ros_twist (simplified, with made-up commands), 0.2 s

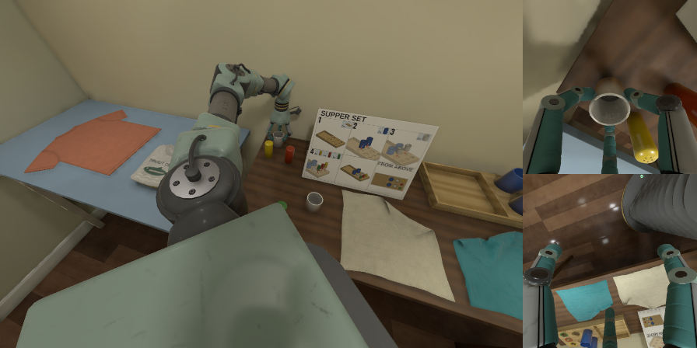R 392 -223 278, 0 0 -100, 0 100 0, 142, tips 0 -82 147, 71 41 147, -71 41 147. L 425 670 56, 0 1 -100, 45 -89 0, 48, tips 0 31 146, 28 -17 146, -29 -17 146. Base. Head 65 50. Camera 58 72 597, 27 59 -77, 91 -42 0

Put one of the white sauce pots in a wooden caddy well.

right_twist: {linear: {x: 0.000, y: 0.000, z: 0.000}, angular: {x: 0.00, y: 0.00, z: 0.00}}
right_gripper: {position: 0.142}
right_thumb: {thumb_x: 0.000, thumb_y: 0.000, thumb_z: 0.000}
right_index: {index_x: 0.000, index_y: 0.000, index_z: 0.000}
right_middle: {middle_x: 0.000, middle_y: 0.000, middle_z: 0.000}
left_twist: {linear: {x: 0.002, y: -0.002, z: 0.077}, angular: {x: 0.00, y: 0.00, z: 0.00}}
left_gripper: {position: 0.033}
left_thumb: {thumb_x: 0.000, thumb_y: 0.000, thumb_z: 0.000}
left_index: {index_x: 0.000, index_y: 0.000, index_z: 0.000}
left_middle: {middle_x: 0.000, middle_y: 0.000, middle_z: 0.000}
cmd_vel: {linear: {x: 0.000, y: 0.000}, angular: {z: 0.00}}
head: {pan: 0.00, tilt: 0.00}
